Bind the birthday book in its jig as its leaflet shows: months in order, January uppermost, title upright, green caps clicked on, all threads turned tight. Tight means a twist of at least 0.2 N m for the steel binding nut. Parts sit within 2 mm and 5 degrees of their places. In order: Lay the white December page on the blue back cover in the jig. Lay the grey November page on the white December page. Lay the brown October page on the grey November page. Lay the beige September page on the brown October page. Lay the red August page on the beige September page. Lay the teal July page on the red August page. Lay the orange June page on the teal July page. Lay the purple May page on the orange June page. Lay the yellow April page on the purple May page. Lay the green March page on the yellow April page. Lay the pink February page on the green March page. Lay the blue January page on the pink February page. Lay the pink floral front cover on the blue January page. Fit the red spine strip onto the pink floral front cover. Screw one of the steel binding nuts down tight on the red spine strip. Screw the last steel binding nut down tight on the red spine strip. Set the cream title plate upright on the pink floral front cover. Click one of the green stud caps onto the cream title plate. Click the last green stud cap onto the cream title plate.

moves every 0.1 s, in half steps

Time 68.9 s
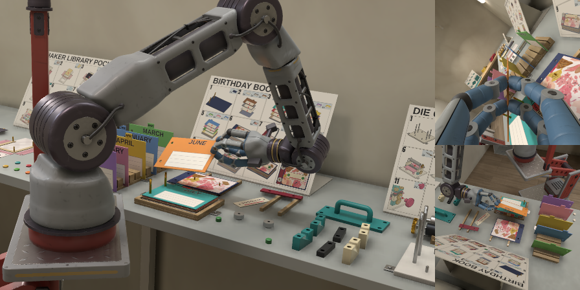C515 R507601614414514548536585540000t519495645i518507646m482506645r482494645e517514556

R495536438440506529500
R495538438437504528500
R495536443442504525500
R497528463462502516500
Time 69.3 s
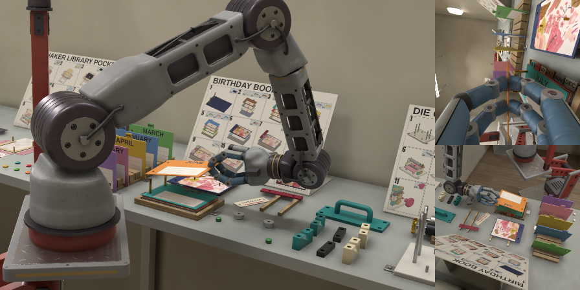C515 R506609601412517545517598497000t519495645i518507646m482506645r482494645e521516551

R498518487
hold
hold
R501500502
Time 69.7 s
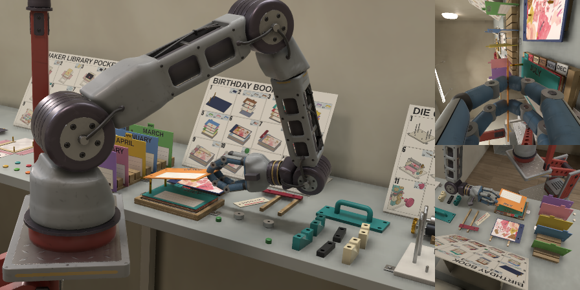C515 R505611599412517544515598491000t519495645i518507646m482506645r482494645e522517551

hold
hold
hold
R499502498501502502500
R499504498503502501500
